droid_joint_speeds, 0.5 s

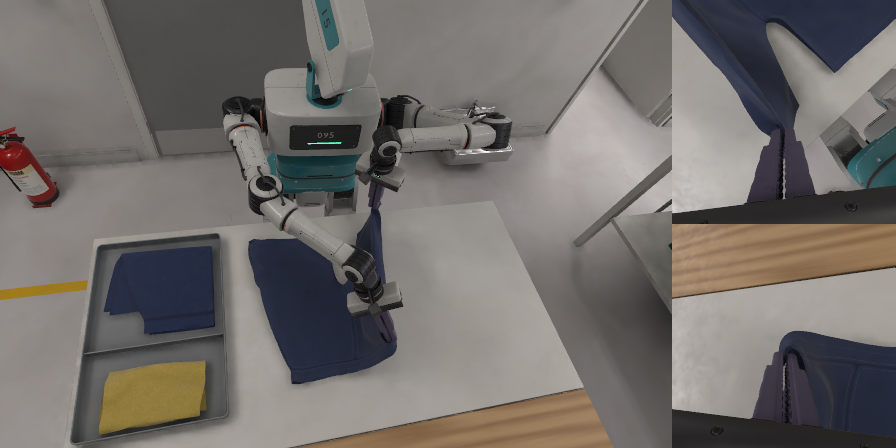R joints 93 -8 -93 38 -86 56 -128, 674 129 152, 39 40 -83, -1 -90 -44, 4. L joints 121 40 -92 128 -61 93 51, 296 141 228, 0 7 -100, -59 -81 -5, 4. Torso joints 346. Base. Camera 995 -176 1194, -54 16 -83, 13 99 11

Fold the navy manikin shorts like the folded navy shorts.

[0.01, 0.15, -0.02, 0.18, -0.02, 0.00, -0.02, 0.99, -0.01, -0.21, 0.00, -0.08, -0.02, -0.11, 0.01, 0.99, 0.004, 0.000, 0.000, 0.000]
